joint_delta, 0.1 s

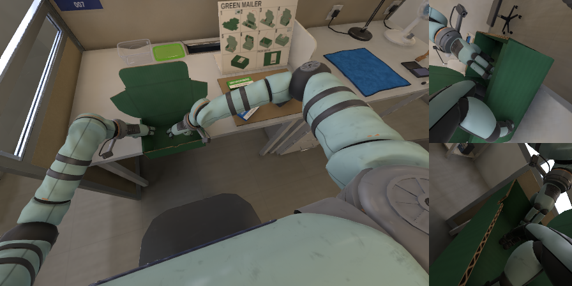R joints 82 41 -94 101 62 -33 20, 472 5 14, 21 -1 -98, 16 99 2, 68, tips 10 -1 104, 17 80 105, 4 80 105. L joints 31 35 -22 104 83 -80 -40, 507 141 29, 41 0 -91, 0 100 0, 14, tips 13 -27 103, 17 -54 105, 4 -53 104. Torso joints 201. Base. Head -16 53. Camera 150 -20 552, 42 -17 -89, -28 -96 5

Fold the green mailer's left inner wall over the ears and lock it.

R492497497490494510492501t503500500i501500500m500500500 L502501500501501498503486t501478491i500516494m500510496 B500500500
